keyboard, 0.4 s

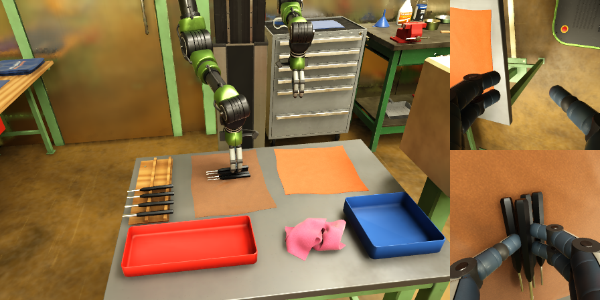R 10 678 942, 3 98 -21, 12 -21 -97, 8, tips 0 -12 145, 12 13 146, -12 13 146. L 267 542 1250, 0 95 -32, 3 32 95, 55, tips 0 37 146, 12 -36 147, -12 -36 147. Base. Camera 1560, -2 54 84, 100 4 0

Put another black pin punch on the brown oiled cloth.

R> x1 thumb 0 -15 7 index 0 15 6 middle 0 15 6
